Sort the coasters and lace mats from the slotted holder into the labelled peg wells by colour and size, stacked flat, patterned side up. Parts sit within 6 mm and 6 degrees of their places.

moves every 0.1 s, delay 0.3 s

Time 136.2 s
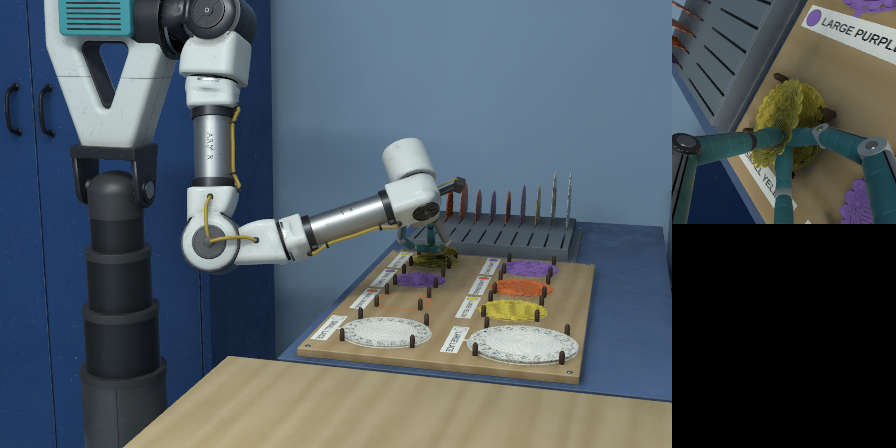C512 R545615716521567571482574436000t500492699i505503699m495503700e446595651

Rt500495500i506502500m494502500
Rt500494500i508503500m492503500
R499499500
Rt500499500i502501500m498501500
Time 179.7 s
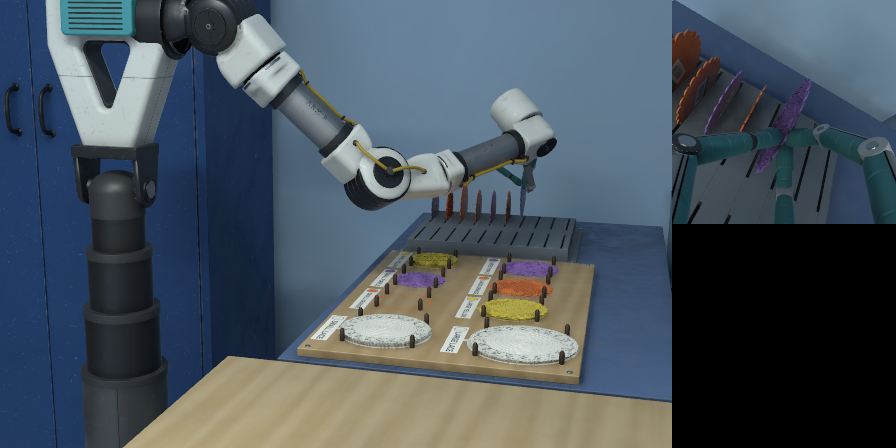C512 R602593784522561576596500472000t500493699i504503699m496503699e515572678

hold
R498498498
hold
hold
hold
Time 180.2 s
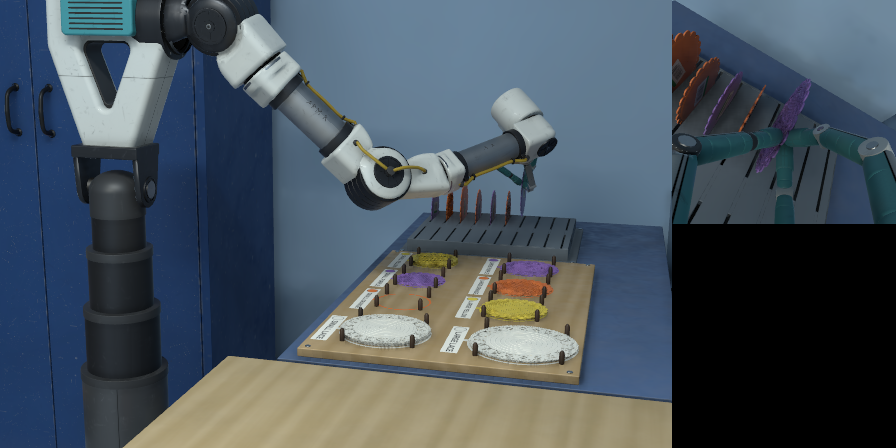C512 R602593784522561576596500472000t500493699i504503699m496503699e515572678

hold
R496491489500501501500t500515494i484490492m518488491
R494483479501503504500t500516494i483489492
R491476466501506509500i483489491m519487490e500499480
R490474459502509514500m518487491e499498479
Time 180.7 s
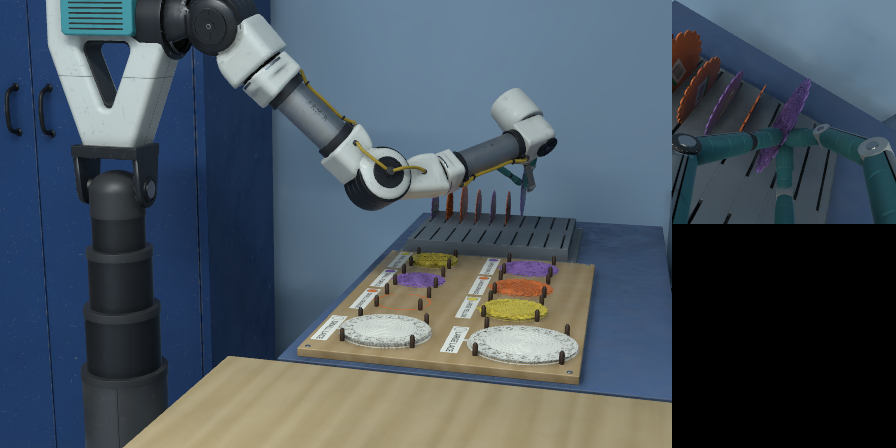C512 R602593784522561576596500472000t500493699i504503699m496503699e515572678

R490476455502511518500e499498478
R491480453502512519500e499497478
R492484451502513520500e498498479
R493487450502513520500e497498480
